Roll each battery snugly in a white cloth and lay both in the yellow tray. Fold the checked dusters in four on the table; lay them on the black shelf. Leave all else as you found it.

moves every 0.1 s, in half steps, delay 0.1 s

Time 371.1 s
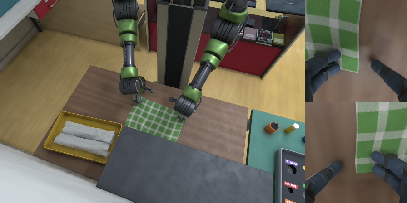C562 R481722383502600507465507407047t500469646i512531646m488533646e470627439 L538722357502600507535493593047t500532645i512468647m488467647e572627401

R509504548m500498501 L515506552i500501500m500502501
R509504546 L515506552
R509504546m500497501 L515506554m500503501
R509504548502498498500i500499500m500497501 L515506556i500502500
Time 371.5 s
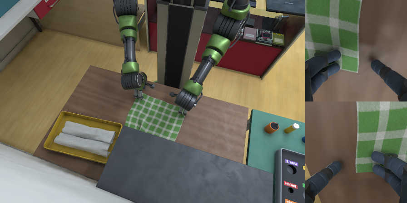C562 R482722390502600507465507407047t500469646i512531647m488533647e470627445 L540722365503600506534493594047t500532645i512468647m488467647e576627407

R509504546m500497501 L517506558502500500500m500504500
R509504546m500497500 L517506558
R509504544500500500500m500497500 L517506556
R509504544 L517506552502498500500
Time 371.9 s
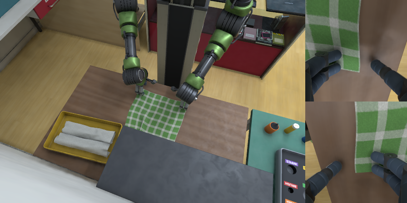C562 R483722396502600507466507406046t500469646i512531647m488531647e469627451 L542722373503600506534494594045t500532645i512469647m488469647e581627413

R509504540 L515504550
R509504538500500500500 L515504548500500500500
R509504534498500500500 L515504542500500502500m500501501
R509504532 L513506538498500502500
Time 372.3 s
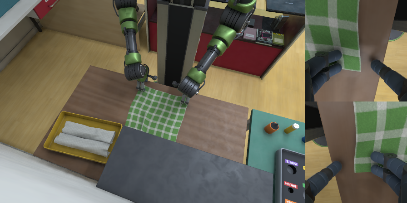C562 R484722402502600506466506406045t500469646i512531646m488530646e468626457 L544722380502600505534494594045t500532645i512470647m488470646e585626418

R509506530496500502500 L511506534496500502500
R509506530492500502500 L511508532492500502500
R506508528486500504500m500498501 L511510530486500504500
R506510528480500506500 L510510528480500508500
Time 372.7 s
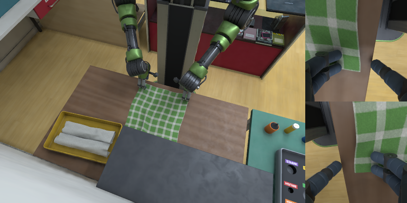C562 R486722406500600503466503406045t500469646i512531646m488530646e466625462 L545722385501600502534498594045t500532645i512470647m488470647e590625422

R506512526474500508500 L510512526476500510500m500501500
R506512526472500510500 L510514526474500510500
R506514526470500511500 L508514524472500510500m500502500
R506514524470500509500m500496500 L508514522470500511500
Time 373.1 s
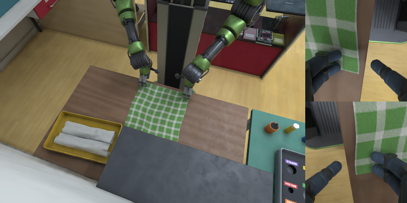C562 R487723409495599489466488407046t500469646i512530646m488532647e461622469 L546724388496599489534512593046t500532645i512469647m488468647e599622427

R506514522470500509500 L508514520472500510500m500503500
R504512522472500508500m500494499 L508512520474500510500
R504512522474500508500 L508512520476500510500m500504500
R504512520476500508500m500493499 L508512520476500510500i500503500
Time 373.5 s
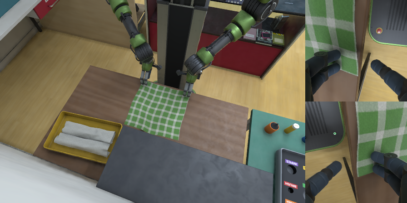C562 R488725412489595472467470410047t500469646i512531647m488533647e450619472 L547725391491596472533530590047t500532645i512468647m488468647e609619426

R504510520476500508500 L508512520476500510500m500505500
R504510520476500508500 L508512518476500510500
R504510518476500506500m500494499 L508512518476500508500i500504499m500506499
R504510518476500506500m500494499 L506510516476500508500
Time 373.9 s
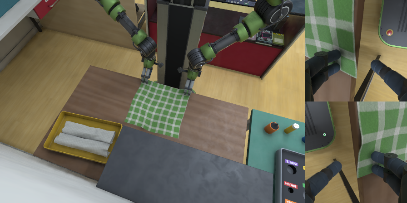C562 R488726415484590459469456416046t500469646i512531647m488531647e437618465 L548727393485590458530544584047t500532645i512468647m488467647e618617416

R504510516476500506500 L506510516476500508500
R504510516478500506500i500499500 L506510514478500508500i500504499m500506499
R504508514482500504500 L504508512482500508500
R504506512486500504500 L502506510488500506500
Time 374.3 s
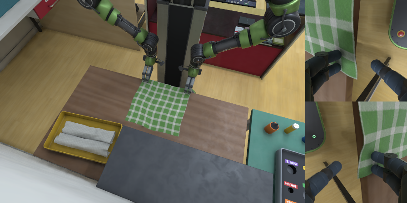C562 R489728417480582447472443423046t500469646i512531647m488531647e431618451 L549728395481582446528557577045t500532645i512469646m488469647e619616397

R502504508490500502500i500498500m500494499 L502504508492500504500i500503500
hold
R500502504
hold
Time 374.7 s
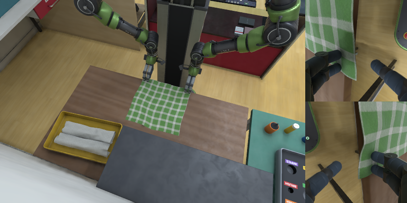C562 R490728418478578441473437427045t500469646i512531647m488530647e431618443 L549728396479578441526563573045t500532645i512469646m488470647e615617389

hold
L502502502
Rm500495499
Ri500498500
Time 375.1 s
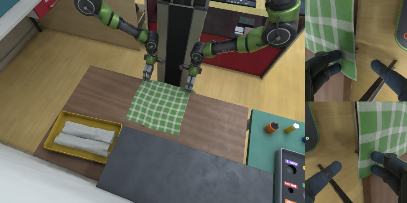C562 R490728418478578441473437427045t500469646i512531647m488530647e431619442 L549728396479578441526563573045t500532645i512469647m488470647e615617388

hold
R498502500 L500502500
R496502496 L498502498
R492502490 L496502494i500504500
R490502486t500499500i500499500m500497500 L494500490i500503500m500503499
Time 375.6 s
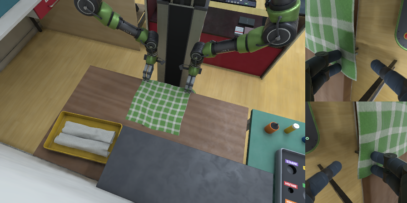C562 R490728418478578441473437427045t500469646i512530647m488530646e431618443 L549728396479578441526563573045t500532645i512470646m488470646e615617389

R488502482500498500500 L492500484
R488502478 L492502480i500501500
R488502474m500499500 L490502474m500500501
R489502470t500501500m500498500 L490502472m500501501
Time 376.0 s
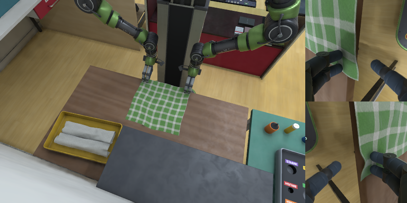C562 R488728415479578441474437427044t500468646i512530646m488529646e430618447 L548728394479578441526563573043t500532645i512471646m488472645e616617393

R492500474 L492500476i500501501m500500501
R494498482t500503500i500498500m500497501 L496498482t500497500i500503500m500502500
R496494490t500504499i500497500m500498500 L498494490t500496500m500503500
R498490496t500504500m500498501 L500490494t500497500i500503500
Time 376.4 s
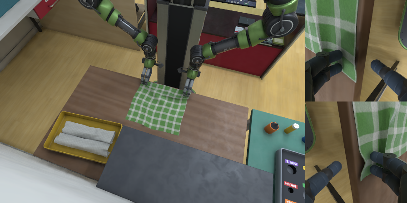C562 R487728411479578441474437427043t500469646i512529646m488528646e432618453 L546728390479578441526563573043t500531645i512471647m488471646e618617401

R498488498t500504499i500497500m500497500 L500488498t500497500i500503500
R500486500t500510498i500493499m500493499 L500486500t500491498i500507499m500507499
R500486504t500501500i500499500m500499500 L502486504t500499500i500501500m500501500
R502488506t500504499i500497499m500497499 L502486506t500495499i500504499m500504499
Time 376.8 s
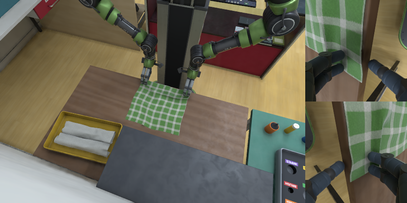C562 R487726411479578441474437427034t500475645i512525646m488525646e431617455 L546726389479578441526562574034t500526645i512475646m488475646e619617402

R502488506 L502488506
R502490504t500505499i500496499m500496499 L502490504t500495499i500504499m500504499
R502490506t500504499m500496499 L502492504t500495499i500504500m500504500
R502492506t500502501i500497501m500497501 L502492506t500498501i500503501m500502501
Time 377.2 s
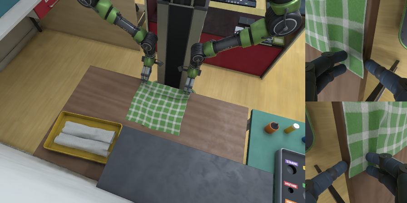C562 R487724411479578441474437427027t500478644i512522645m488522646e430617454 L547724390479578441526562573026t500522644i512479646m488478645e620616400

R502492506 L502492506t500498501i500502501m500502501
R502492504t500501502i500494501m500498501 L502492506t500498501i500503501m500503501
R502492504t500503501i500496500m500496500 L502492506t500497501i500504501m500504501
R502494504i500496500m500496500 Lt500496500i500505500m500504500
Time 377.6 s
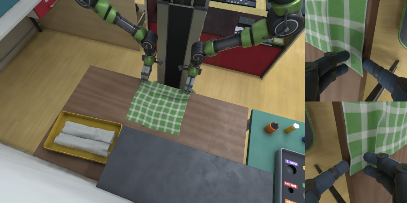C562 R487723412479578441474437427022t500480645i512519646m488519646e429616453 L547723391479578441526563573020t500519645i512482646m488481646e621615398

Rt500505500i500496500m500496500 L500496504t500499500i500502500m500501500
Rt500502499i500499500m500499500 Lt500493498i500506498m500506498
Rt500508497i500494498m500495498 Lt500498500i500502500m500503500
Rt500504500i500496500m500496500 Lt500496499i500504499m500503499
